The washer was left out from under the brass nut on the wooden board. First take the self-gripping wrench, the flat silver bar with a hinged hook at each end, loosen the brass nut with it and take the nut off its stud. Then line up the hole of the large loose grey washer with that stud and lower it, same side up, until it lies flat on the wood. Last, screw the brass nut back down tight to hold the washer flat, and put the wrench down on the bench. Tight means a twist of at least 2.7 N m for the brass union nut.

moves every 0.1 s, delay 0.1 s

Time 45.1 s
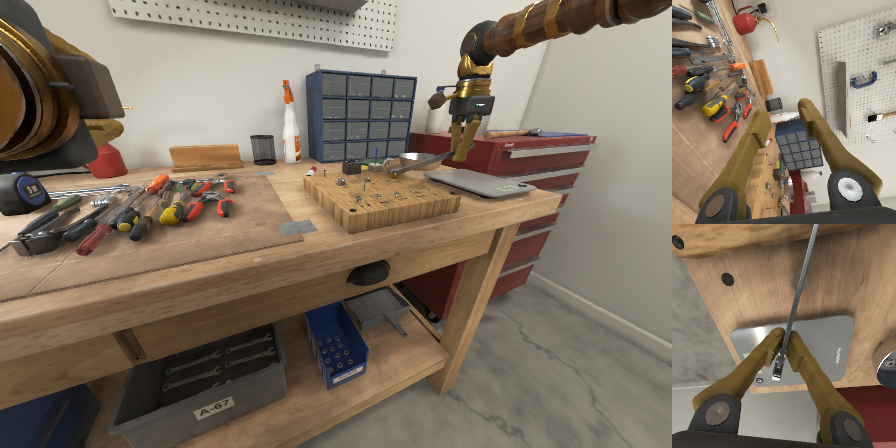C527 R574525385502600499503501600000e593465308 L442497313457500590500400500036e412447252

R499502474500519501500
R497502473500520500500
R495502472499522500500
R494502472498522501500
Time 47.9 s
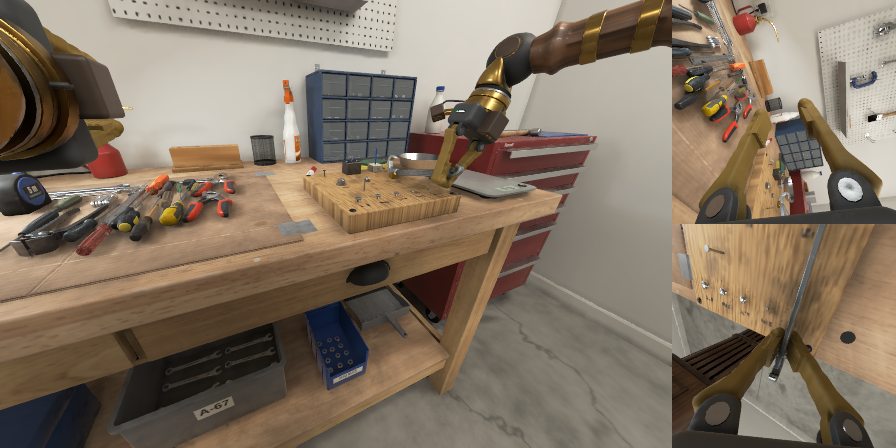C527 R550530352456589485584546529000e616470294 L442497313457500590500400500036e412447252

hold
R500500498500501502503
R500498498501500499500
R501498497501500496510
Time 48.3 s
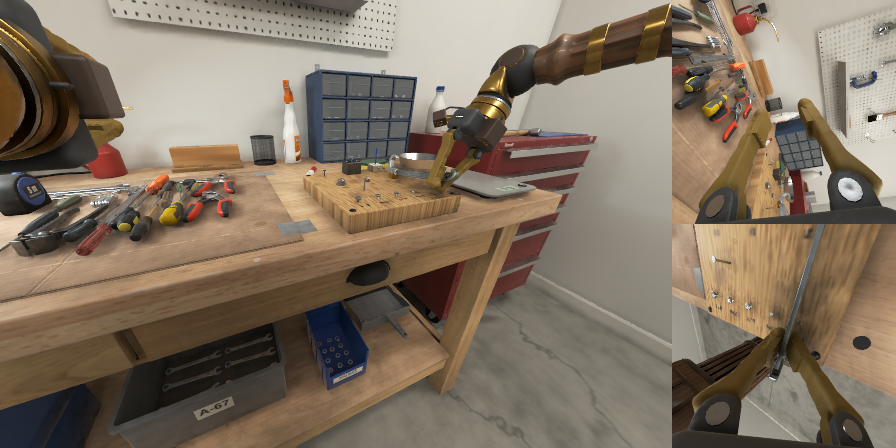C527 R548532352449585486582553523003e617471293 L442497313457500590500400500036e412447252

R502499498503500491500
R503500498504500485500
R503500498506500480500
R503500498506500478505
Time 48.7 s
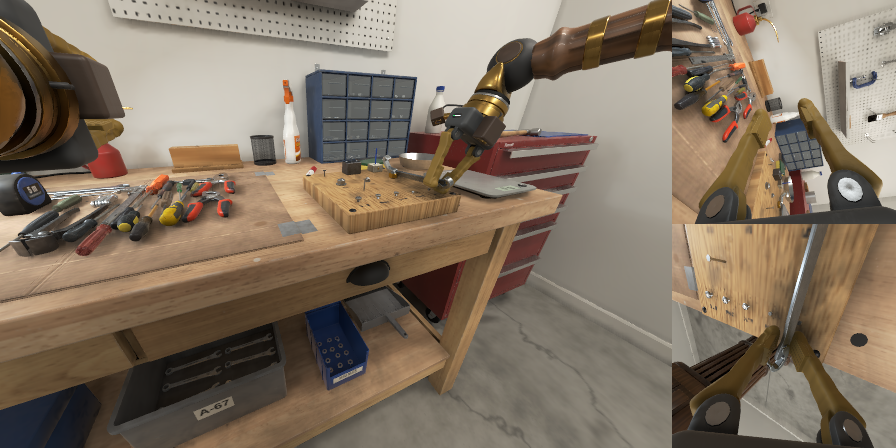C527 R548532351456589488586545524013e617470293 L442497313456500590500400500036e412448252

R504501499507500477500
R504501499507500476508
R505502500507500477500e467488522
R504501500507500479500e468491521
